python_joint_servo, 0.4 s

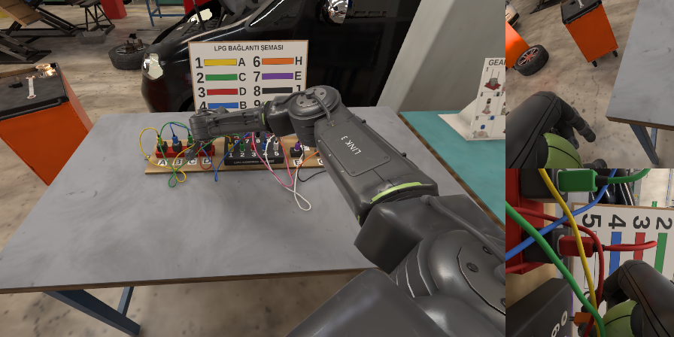R joints 87 26 -113 62 34 -70 46, 679 -340 898, 2 -75 -66, 100 -1 5, 1, tips 11 36 124, 16 59 126, 7 45 62, -10 43 55, -22 42 50. L joints 81 93 -67 127 78 -69 50, 401 364 1036, 3 -16 -99, -98 -18 0, 11, tips 15 -28 124, 15 -66 125, 6 -43 75, -10 -40 66, -22 -39 59. Torso joints 405. Base. Head -33 45. Camera 91 -42 1376, 59 -38 -71, -54 -84 0
right.servo_j([1.524, 0.455, -1.971, 1.084, 0.598, -1.223, 0.795])
right.gripper.move(0.001)
right.move_thumb(0.011, 0.036, 0.124)
right.move_index(0.016, 0.059, 0.126)
right.move_middle(0.007, 0.045, 0.062)
right.move_ring(-0.010, 0.043, 0.055)
right.move_little(-0.022, 0.042, 0.050)
left.servo_j([1.415, 1.632, -1.176, 2.220, 1.358, -1.197, 0.877])
left.gripper.move(0.011)
left.move_thumb(0.015, -0.028, 0.124)
left.move_index(0.015, -0.066, 0.125)
left.move_middle(0.006, -0.043, 0.075)
left.move_ring(-0.010, -0.040, 0.066)
left.move_little(-0.022, -0.039, 0.059)
torso.move(0.405)
base.move(0.000, 0.000, 0.000)
head.move(-0.572, 0.790)

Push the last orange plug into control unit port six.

right.servo_j([1.523, 0.464, -1.972, 1.096, 0.594, -1.225, 0.800])
right.gripper.move(0.000)
right.move_thumb(0.016, 0.052, 0.119)
right.move_index(0.019, 0.041, 0.120)
right.move_ring(-0.010, 0.043, 0.056)
right.move_little(-0.021, 0.042, 0.050)
left.move_little(-0.021, -0.040, 0.059)
head.move(-0.571, 0.790)
